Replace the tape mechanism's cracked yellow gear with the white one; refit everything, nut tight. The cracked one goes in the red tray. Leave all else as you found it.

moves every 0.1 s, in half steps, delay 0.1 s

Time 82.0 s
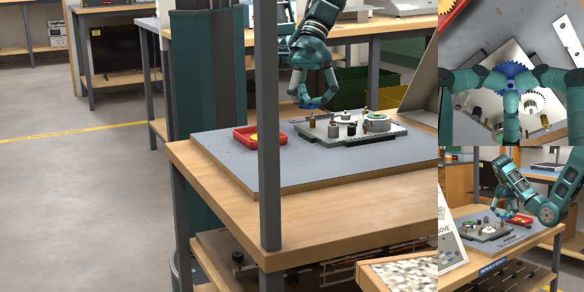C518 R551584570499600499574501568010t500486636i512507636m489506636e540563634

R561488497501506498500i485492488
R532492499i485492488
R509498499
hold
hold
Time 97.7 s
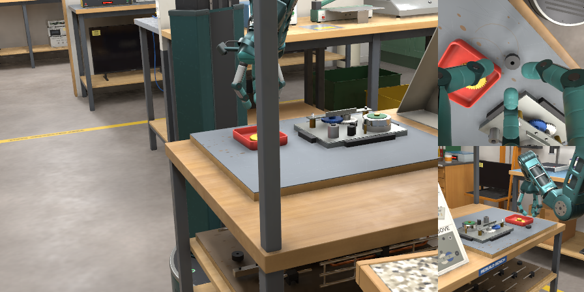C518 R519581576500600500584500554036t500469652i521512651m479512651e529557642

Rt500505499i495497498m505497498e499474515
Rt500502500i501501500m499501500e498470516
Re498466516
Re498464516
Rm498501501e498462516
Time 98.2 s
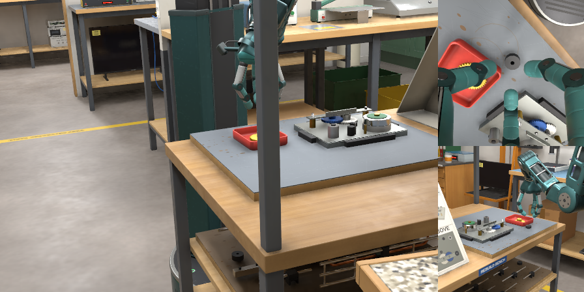C518 R519581576500600500584500554038t500472652i523513652m477513652e529549646

Re499462515
Re500462513
Re500462513
Re498462510
Re499462508
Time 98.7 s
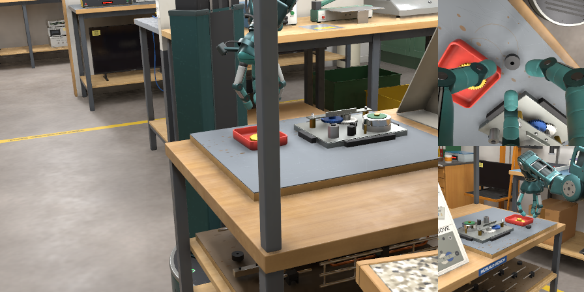C518 R519581576500600500584500554040t500472652i524514652m475514653e529539650

Re499462508
Re500460506
Re500460506
Re501460504
Re499464502
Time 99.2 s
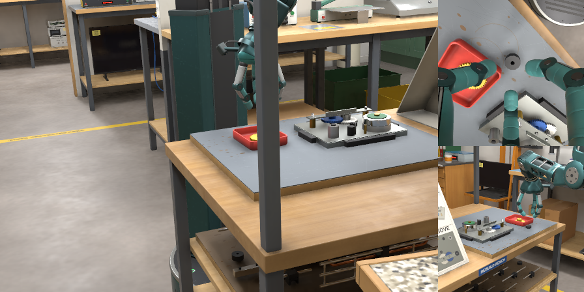C518 R519581576500600500584500554040t500472652i524514652m475514653e529528651

R500498500e499470502
Re499478502
Re500482500
hold
R500498500e500490500
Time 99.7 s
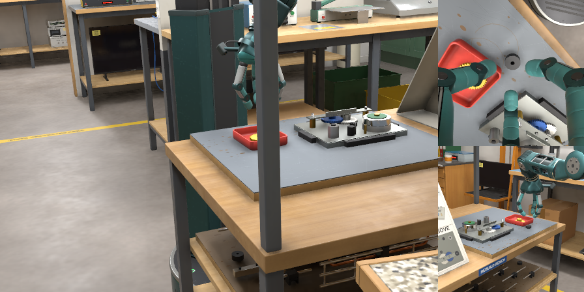C518 R519581576500600500584500554040t500472652i524514652m475514653e529520651

hold
hold
hold
hold
R500514500
R500528500
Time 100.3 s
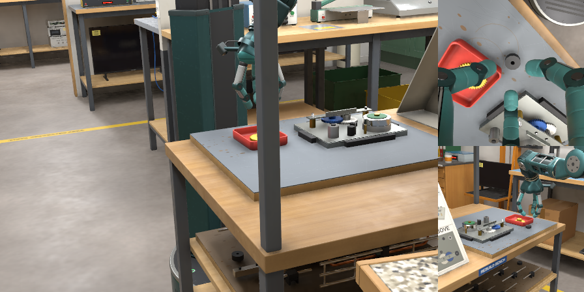C518 R519581576500600500584500554040t500472652i524514652m475514653e529519651

R500534500
R500534500
R500522500
hold
hold
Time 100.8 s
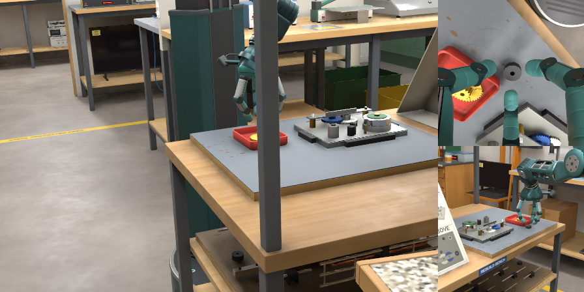C518 R519589576500600500584500554040t500472652i524514652m475514653e529519650

hold
hold
R507512498500514500500t500502500i498499500m503498500
R511524498500524500500t500505500i496498500m505497500
R510526497500518500500
R504524501t500505500i496498500m505497500
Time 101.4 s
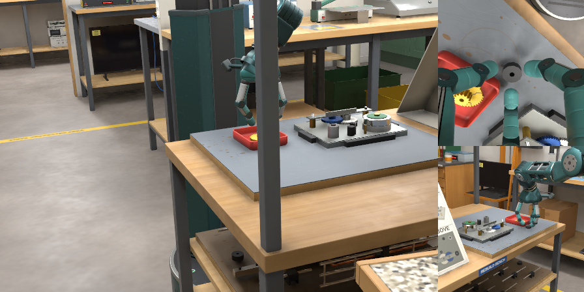C518 R521593576500600500589500545033t500475652i522513652m479512653e529518648

R500514500t500505500i496498500m505497500
Rt500505500i496498500m505497500
Rt500505500i496498500m505497500
Rt500501500i499500500m502499499
Rt500508496i490494495m511493494
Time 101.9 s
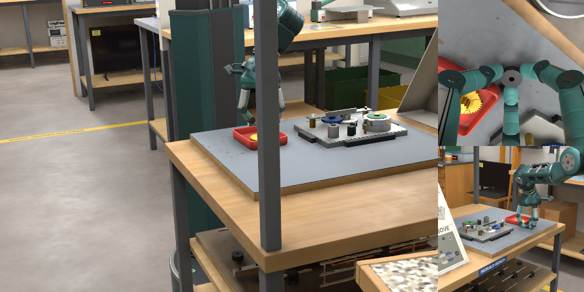C518 R521595576500600500590500544023t500481653i518511653m484510654e530518646

Rt500516492i480488488m521488487
R500498500500498500500t500521489i474485483m526485482
R502484501500488500500
R507468498500474500500
R525460490500460500500t500519489
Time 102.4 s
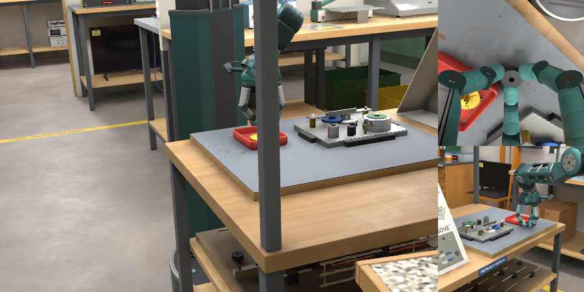C518 R521593576500600500587500550019t500482652i516510652m485508652e529518647

R547460483500450500500
R568466476500446500500
R580474472500442500500
R579478469501442498500
R574482472501444498500
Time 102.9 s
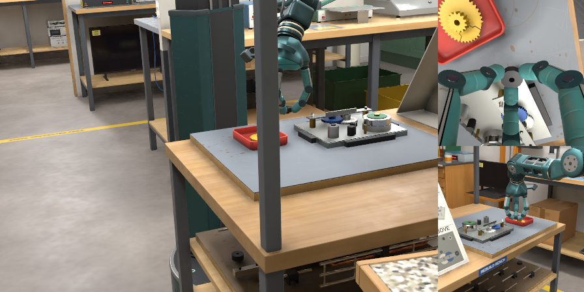C518 R537584570499600500552500585019t500483651i517510652m485508652e531518649

R561490478499448497500
R542500485499454497500
R520504492498472499500
R505502498500490500500
hold
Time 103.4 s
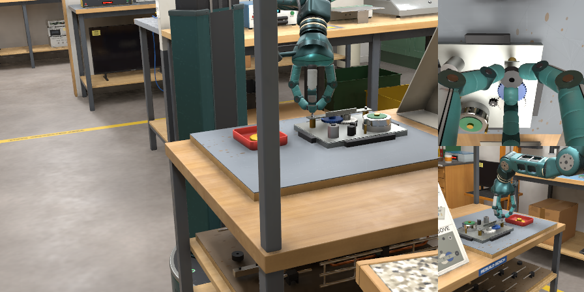C518 R549582565499600500517500599019t500483651i517510652m485508652e533518646

hold
hold
hold
R502502501
R504504501
R502504501
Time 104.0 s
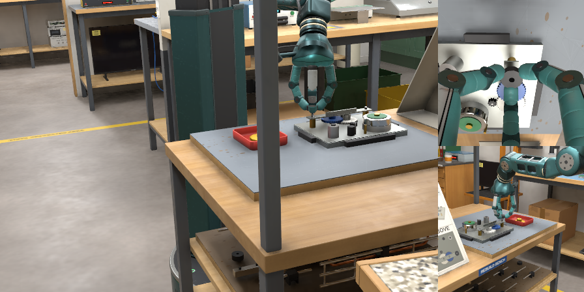C518 R549583565500600500517500599019t500483651i517510652m485508652e533518645

hold
R500504500
R500506500
R500508500
R500508500
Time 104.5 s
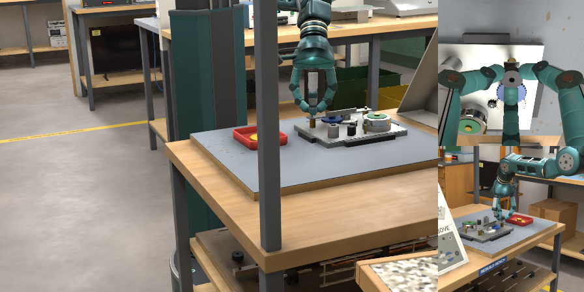C518 R550584565500600500517500599019t500483651i517510652m485508652e533518645

hold
hold
R501502498500540500500
R501502498500582500500
R501502498500600500500
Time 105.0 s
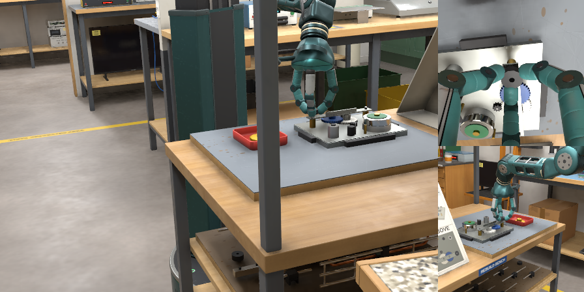C518 R550585565500600500537500593019t500483651i517510652m485508652e534517644

R501502498500604500500
R501502498500606500500
R501502498500608500500
R501502498502608501500
R501502498502608501500
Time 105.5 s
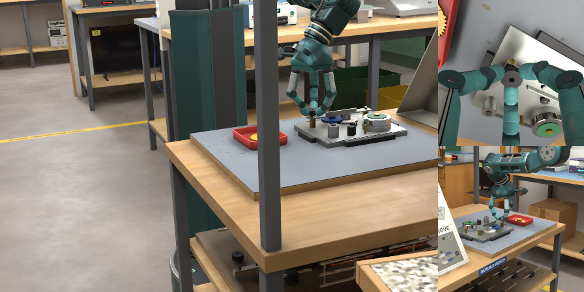C518 R549585565501600499598500521019t500483651i517510651m486508652e542511630

R501502498502608501500
R501502498502608501500
R501502498500606500500t500519490m524487484
R500502500501606498500
R500502500501608498500
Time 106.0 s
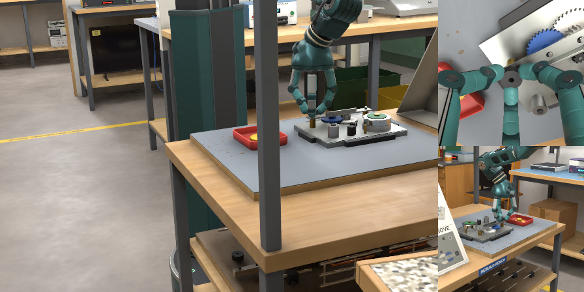C518 R549585565499600499570500428019t500482651i516509651m486508652e545498611

R500502500501608498500
R501502498501606498500
R501502498501608498500
R503502499499608497500
R503502499499608497500
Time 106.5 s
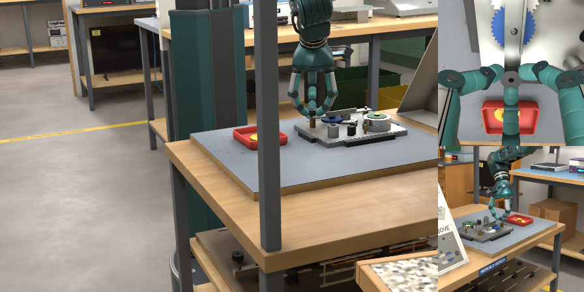C518 R549585566499600500476500403019t500482651i516509651m485508652e538493604

R503502499499606497500
R503502499499606497500
R503502499499608497500
R503502499499608497500
R503502499496608499500
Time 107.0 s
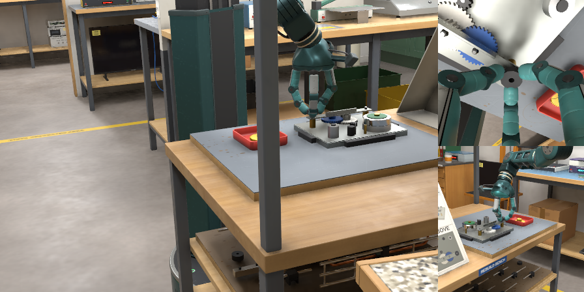C518 R549585566499600501405500468019t500482651i516509651m485508652e530508621

R503502499496608499500
R501502498498608499500
R501502498498606499500
R501502498498602499500
R501502498498598499500
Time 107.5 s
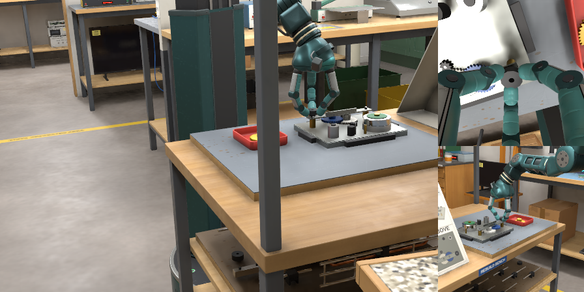C518 R549585566500600501422499563019t500482651i516509651m485508652e529516640

R501502496496572501500
R503502497496534501500
hold
hold
R499498497500496500500t500514493i481489489m519489489
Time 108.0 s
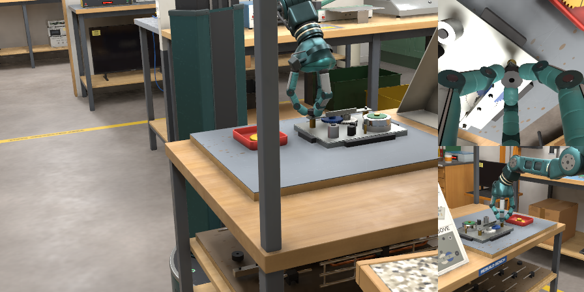C518 R550585566500600499455501590019t500483651i516509651m485509652e531518646

R499496497500494500500t500505498i493496497m507496497
R499496497t500499500i501500500m499500500
R499494497500494500500t500499500
R499492497500470500500t500498500i501501500m499500500
R498492499500442500500t500498499i501501499m499500499
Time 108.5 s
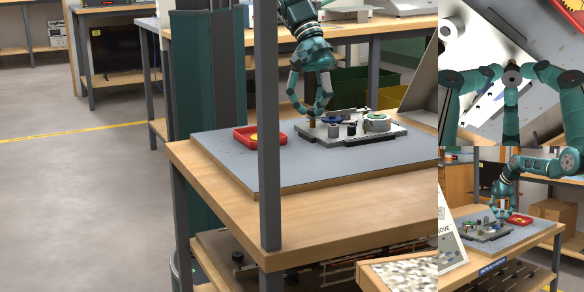C518 R549584565500600500449500586023t500481652i518510652m483510653e530518646

R500494500502414501500t500498500
R500496500502394501500t500499500
R501498498501386498500
R501500498501384498500t500499500i500500501m498501500
R500500500503386499500i501500501m498501500
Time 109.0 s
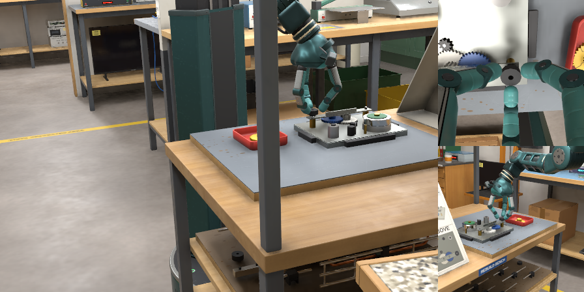C518 R549583565500600499401500514026t500479651i519511651m482510652e529515635

R500500500502386501500m498501500
R502500501502384501500
R501498503502386501500t500499501
R501498503502386501500t500498501i501501501
R502500501502386501500
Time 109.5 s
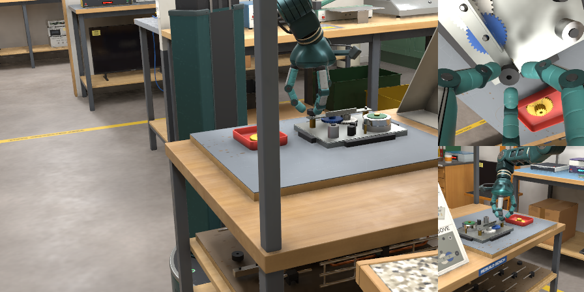C518 R549583565500600499441499419029t500477652i520511652m480512652e532504615

R500498500502386501500
R499498502501386503500m499500501
R501498503501384503500
R502500501501384503500
R502500501499386502500
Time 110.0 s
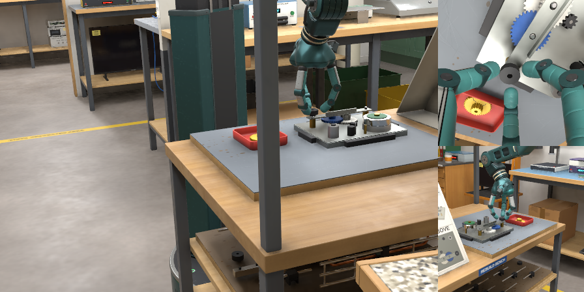C518 R549583565501600500545500411031t500476652i521512653m479512653e541495606

R501500503499386502500
R499500502499386502500
R500500500498386499500
R499502502498386499500
R499502502497386501500
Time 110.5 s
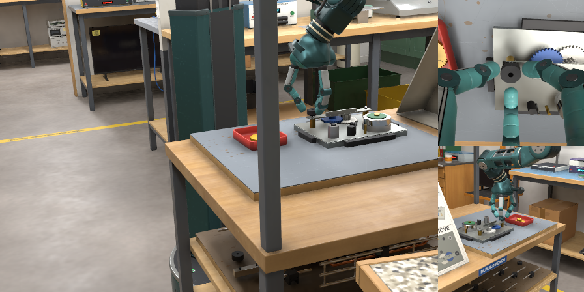C518 R549583565501600501600499498031t500476652i521512653m479512653e544506622

R502500501497386501500
R501500503498384499500
R499502502498386499500
R500502500498388499500
R500504500499404497500
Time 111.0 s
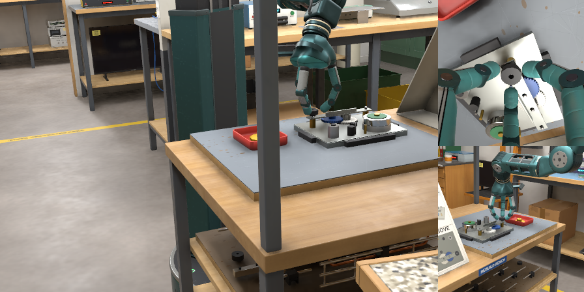C518 R549583566499600501549500587031t500476652i521512653m479512653e537516641

R501506498499428497500
R501506498498460499500
hold
R500500500499498497500
hold
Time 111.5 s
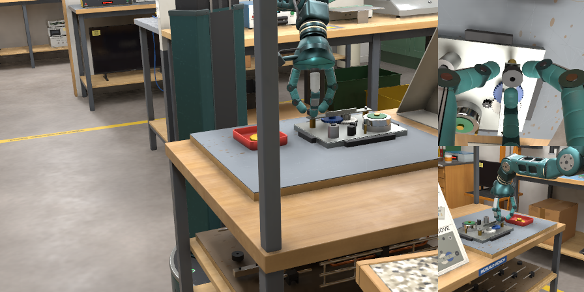C518 R549584565499600500506500600031t500476652i521512653m479512653e533518646

hold
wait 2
R499502502
hold
R501500503
hold
